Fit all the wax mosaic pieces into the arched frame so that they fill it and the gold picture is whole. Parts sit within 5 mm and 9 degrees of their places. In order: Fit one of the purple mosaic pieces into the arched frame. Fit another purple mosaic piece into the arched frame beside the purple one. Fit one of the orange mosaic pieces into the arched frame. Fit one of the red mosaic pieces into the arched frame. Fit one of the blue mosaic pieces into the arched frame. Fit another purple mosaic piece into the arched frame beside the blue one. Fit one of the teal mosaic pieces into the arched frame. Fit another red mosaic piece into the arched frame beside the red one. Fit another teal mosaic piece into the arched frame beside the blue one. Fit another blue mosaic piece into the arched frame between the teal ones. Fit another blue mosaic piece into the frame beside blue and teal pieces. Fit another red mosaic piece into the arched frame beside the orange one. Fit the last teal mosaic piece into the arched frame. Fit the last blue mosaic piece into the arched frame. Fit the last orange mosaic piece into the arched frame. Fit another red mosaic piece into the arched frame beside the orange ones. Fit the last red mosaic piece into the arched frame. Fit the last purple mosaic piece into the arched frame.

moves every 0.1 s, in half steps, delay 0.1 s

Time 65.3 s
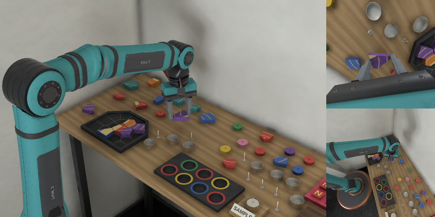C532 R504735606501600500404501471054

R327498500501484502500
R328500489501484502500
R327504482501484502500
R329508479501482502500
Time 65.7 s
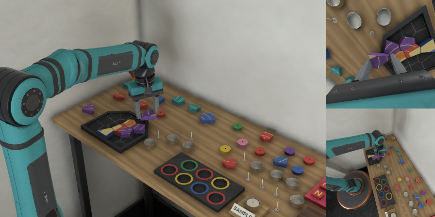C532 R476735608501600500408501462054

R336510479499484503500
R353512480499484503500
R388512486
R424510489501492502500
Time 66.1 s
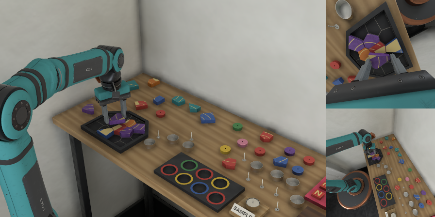C532 R449736605501600500412501453054

R460506494
hold
hold
hold
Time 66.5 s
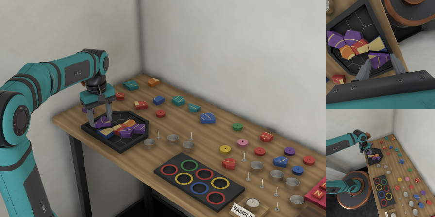C532 R439738604500600500413500450054

hold
R499498498
hold
hold
R501498497
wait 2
R499508498
R501516497
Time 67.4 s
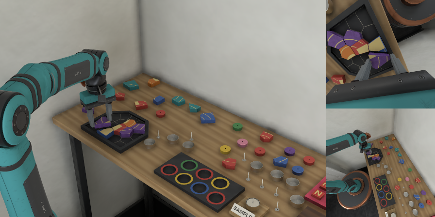C532 R440738604500600500413500450054

R503518496
R504510495
R504504495
R503502496
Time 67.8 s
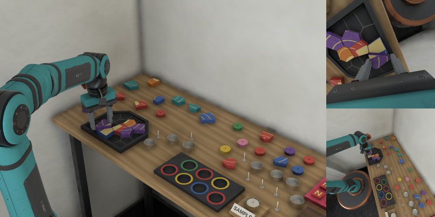C532 R440741604500600500413500450054

R501508497
R499514498
R499514498
R499508498500500500510
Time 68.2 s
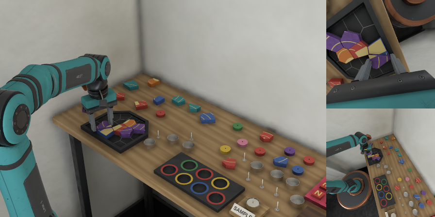C532 R440743604500600500413500450054

R499500498500500500506
R499498498
hold
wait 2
R499480498
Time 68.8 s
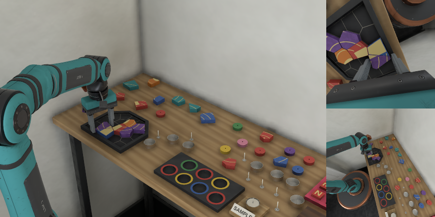C532 R440743604500600500413500450060

R502466499500500500483
R511464503500498500500
R530476509500496500500
R564488522500490500500
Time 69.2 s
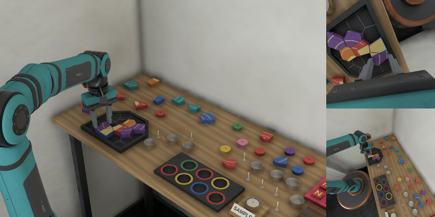C532 R441739604500600500414500450043

R599490535500484500500
R630490548500478500500
R648490554500474500500
R656494557502474499500
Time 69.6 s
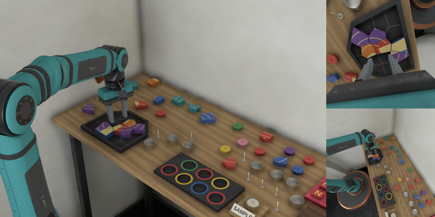C532 R457738610500600500419500442043

R660496557502474499500
R660498557501474497500
R661498558499474498500
R661498558499472498500
